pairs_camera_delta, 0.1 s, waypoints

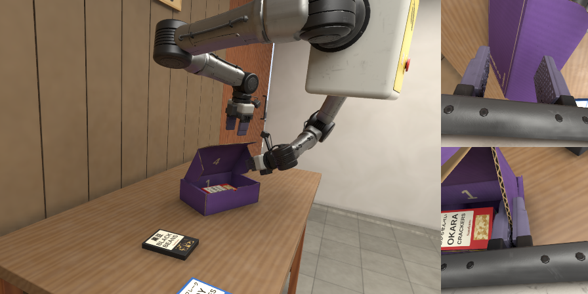R 115 69 1096, -62 19 76, 76 -11 64, 2. L 58 -65 1034, -16 93 32, 59 35 -73, 56. Base. Camera 424, 8 -98 -21

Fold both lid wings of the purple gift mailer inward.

R: position x=-1 y=+0 z=+0 rotation rx=+0.2 ry=+0.5 rz=+0.1 grip=-2 | L: position x=+5 y=+1 z=+3 rotation rx=-0.6 ry=+0.6 rz=+0.3 | base forward=+0 left=+0 turn_left=+0.0
